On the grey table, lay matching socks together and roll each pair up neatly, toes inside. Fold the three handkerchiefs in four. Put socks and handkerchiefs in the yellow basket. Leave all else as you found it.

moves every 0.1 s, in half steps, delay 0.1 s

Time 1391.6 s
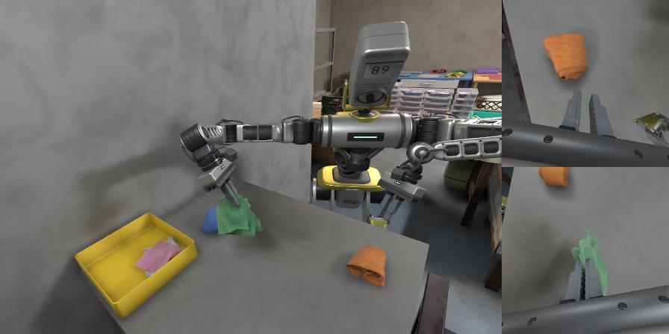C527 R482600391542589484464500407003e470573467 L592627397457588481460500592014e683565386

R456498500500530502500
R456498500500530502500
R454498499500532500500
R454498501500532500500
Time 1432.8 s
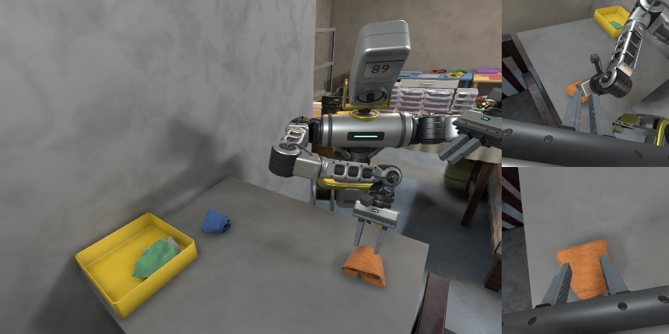C527 R572638377469587461422500562043e519575407 L613572382424564488484500599014e715567414

R498496500
hold
hold
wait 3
R506502501500498500540
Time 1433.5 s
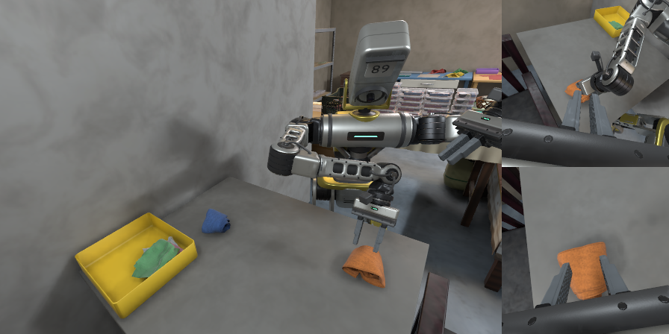C527 R571636377469587461422500562043e518575407 L613572382424564488484500599014e715567414

R512504503500498500540
R519510508500496500540
R523516510498496500527
R517516510498496500500
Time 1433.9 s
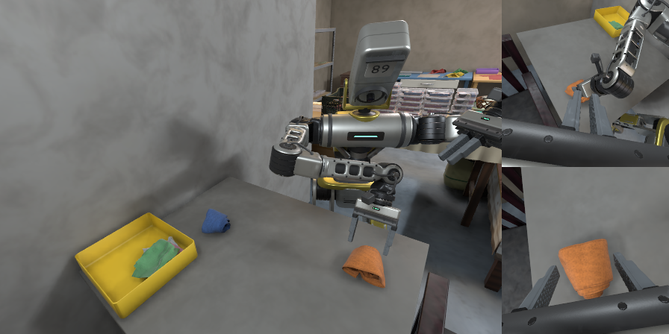C527 R573637378470587461421500561095e520575406 L613572382424564488484500599014e715567414

R509512507
R504506504
hold
hold
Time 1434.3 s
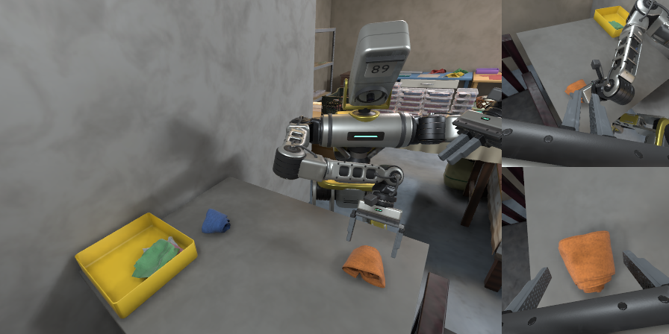C527 R576639379470586459420500559110e522577405 L613572382424564488484500599014e715567414

R500500500
R500502500
R500506500
R500512500
R500522500502500500500
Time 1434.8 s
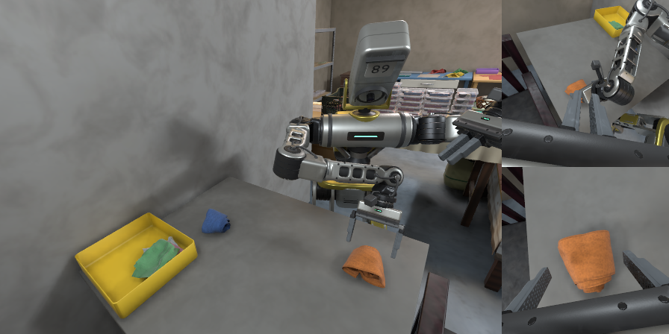C527 R576640379470586459420500559110e522577405 L613572382424564488484500599014e715567414

R498530498
R498536498
R498536496e504510498
R497534494e500512500
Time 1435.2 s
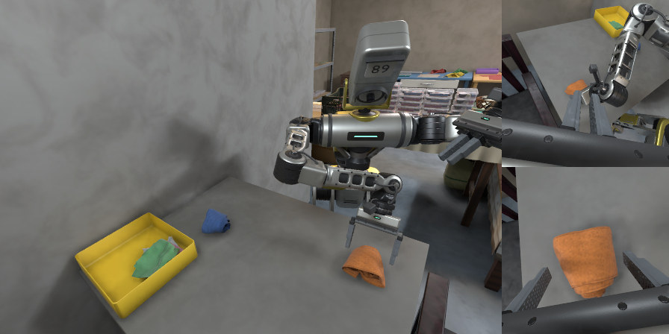C527 R576647379470587460420500560110e522581405 L613572382424564488484500599014e715567414

R493530491e496516502
R493524493e496512502
R496516496
hold
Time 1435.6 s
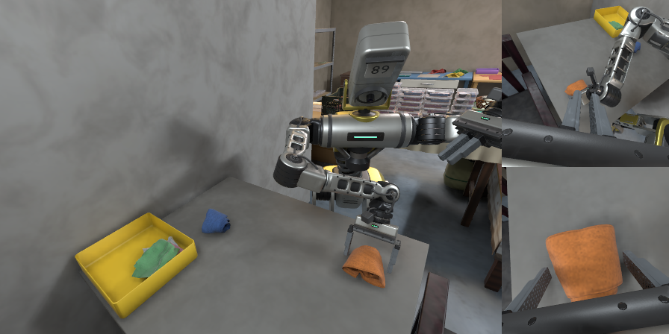C527 R575653377470587460420500560110e522583405 L613572382424564488484500599014e715567414

hold
hold
R500500500500500500497
hold
R498500500500500500497
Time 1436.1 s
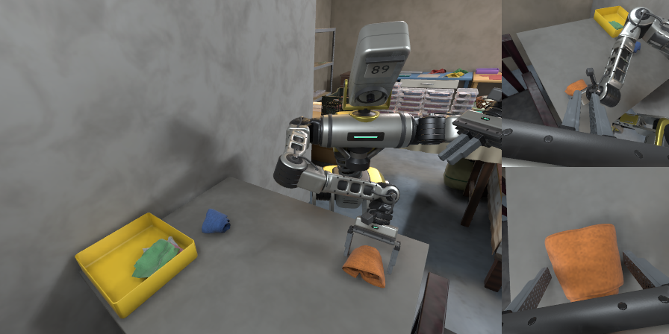C527 R575653377470587460420500559107e522584405 L613572382424564488484500599014e715567414

hold
R500500500500500500497
hold
R500500500500500500497
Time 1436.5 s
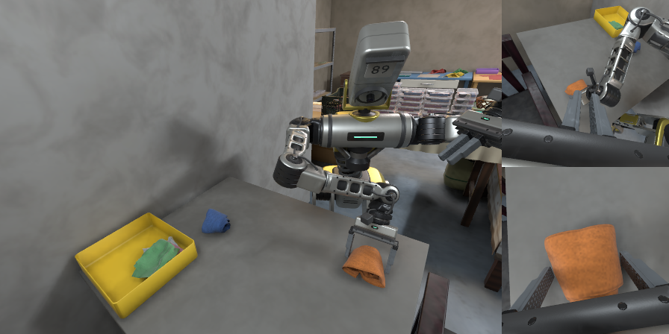C527 R574653377470587460420500559101e522584405 L613572382424564488484500599014e715567414

hold
R500500500500500500497
hold
R500500500500500500497
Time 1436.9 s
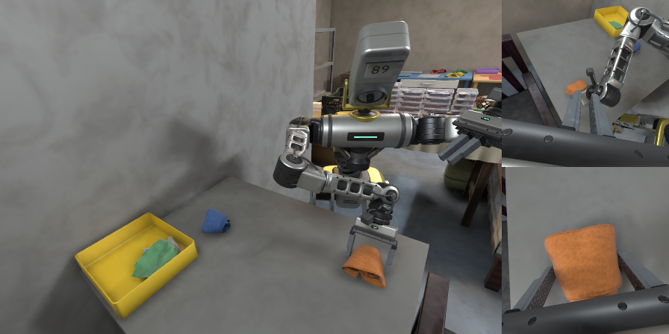C527 R574653377470587460420500559095e522584405 L613572382424564488484500599014e715567414

hold
R500500500500500500497
hold
R500500500500500500497
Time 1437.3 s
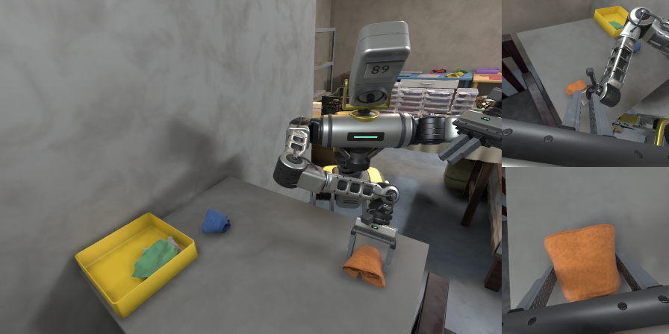C527 R574653377470587460420500559089e522584405 L613572382424564488484500599014e715567414

hold
R500500500500500500497
hold
R500500500500500500497
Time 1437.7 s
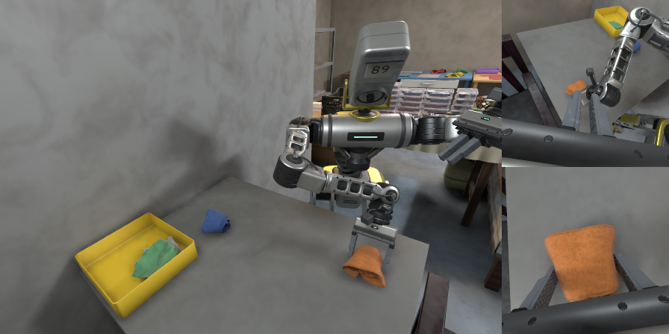C527 R574653377470587460420500559083e522584405 L613572382424564488484500599014e715567414

hold
R500500500500500500497
hold
R500500500500500500497
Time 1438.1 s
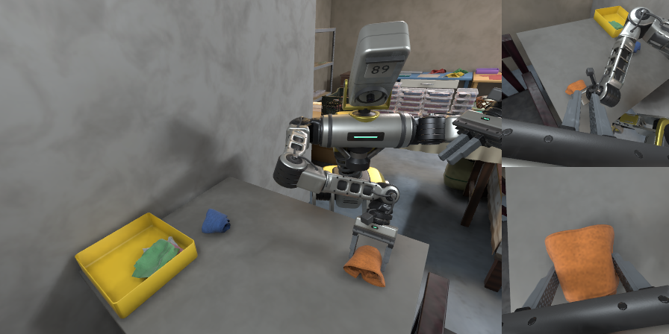C527 R574653377470587460420500559077e522584405 L613572382424564488484500599014e715567414

hold
R500500500500500500497
hold
R500500500500500500497
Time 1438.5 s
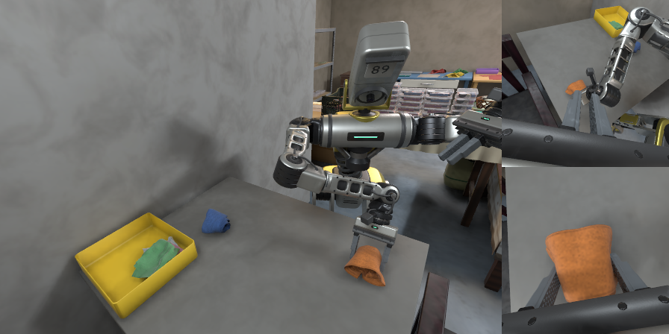C527 R574653377470587460420500559072e522584405 L613572382424564488484500599014e715567414

hold
hold
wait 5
R500500500500500500497
hold
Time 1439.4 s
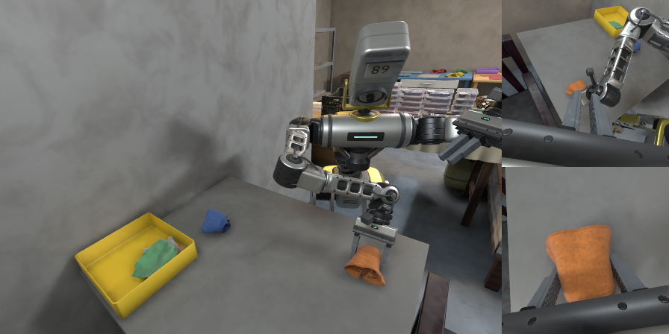C527 R574653377470587460420500559069e522584405 L613572382424564488484500599014e715567414

R500500500500500500497
hold
R500500500500500500497
hold
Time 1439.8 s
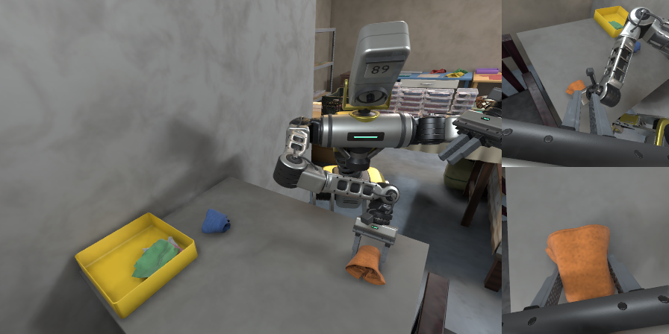C527 R574653377470587460420500559063e522584405 L613572382424564488484500599014e715567414

R500500500500500500497
hold
R500500500500500500497
hold
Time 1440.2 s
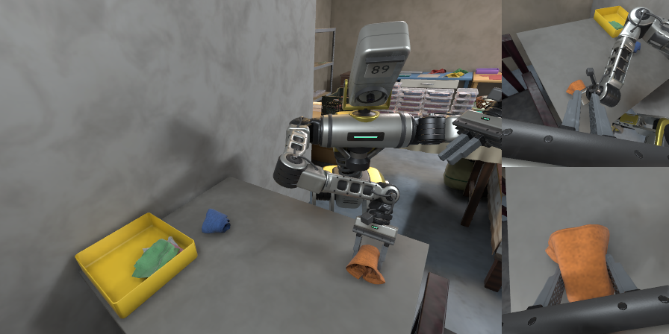C527 R574653377470587460420500559057e522584405 L613572382424564488484500599014e715567414

R500500500500500500497
hold
R500500500500500500497
hold
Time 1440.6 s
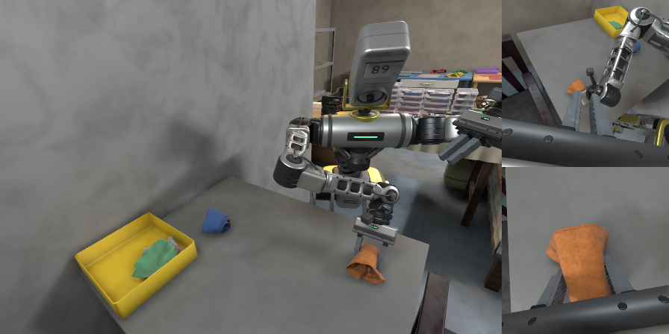C527 R574653377470587460420500559051e522584405 L613572382424564488484500599014e715567414

R500500500500500500497
hold
hold
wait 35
R500502500500500500497
